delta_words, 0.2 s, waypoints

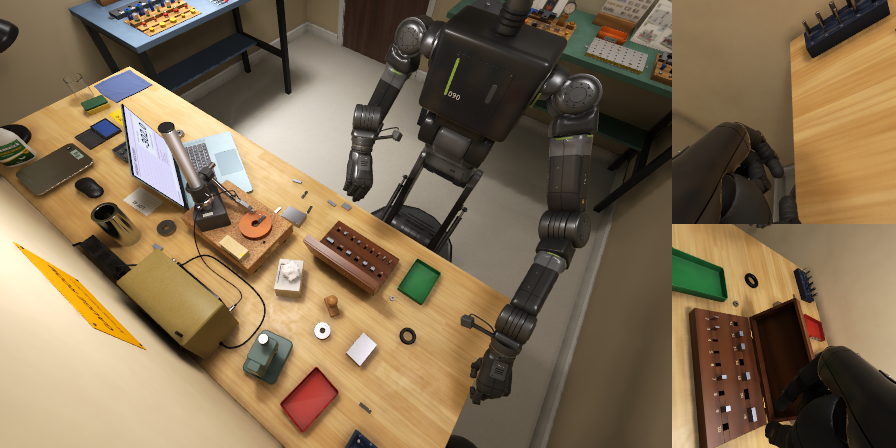R 89 748 585, -25 97 -4, 15 0 -99, 4, tips 15 33 125, 15 61 126, 6 43 74, -10 40 66, -22 39 60. L 400 909 91, -2 100 -6, 30 6 95, 10, tips 18 -30 107, 18 -65 108, 6 -44 74, -10 -40 66, -21 -39 59. Base. Camera 1712, 4 84 54, 100 -4 0

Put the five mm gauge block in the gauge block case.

R up 1 away 1 open 1t500500500i500500500m500500500l500500500 L up 1 away 1 close 1t500500500i500500501m500501500r500500500l500500500 B502500498
